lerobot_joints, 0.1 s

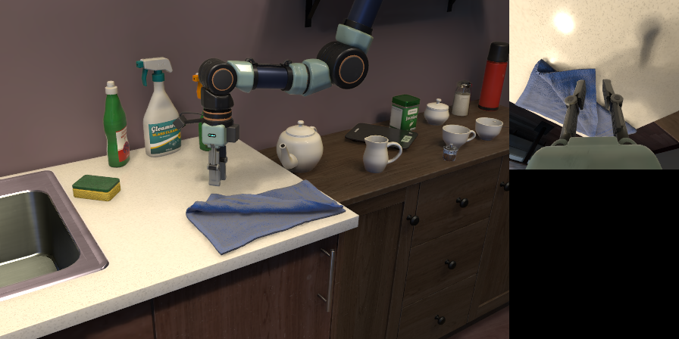R joints 10 14 83 3 -95 37, 432 -63 966, 5 5 -100, -73 -68 -7, 29. Torso joints 491. Base. Camera 937 933 1496, -47 -78 -42, -86 52 0
{"j1.pos": 9.9, "j2.pos": 13.8, "j3.pos": 83.3, "j4.pos": 3.1, "j5.pos": -94.5, "j6.pos": 37.5, "grip.pos": 30, "t1.pos": 490.8, "forward.pos": 0.0, "left.pos": 0.0, "turn_left.pos": 0.0}

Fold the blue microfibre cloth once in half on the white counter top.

{"j1.pos": 10.0, "j2.pos": 13.7, "j3.pos": 82.3, "j4.pos": 3.1, "j5.pos": -93.4, "j6.pos": 37.2, "grip.pos": 31, "t1.pos": 490.8, "forward.pos": -0.1, "left.pos": 0.1, "turn_left.pos": 0.0}
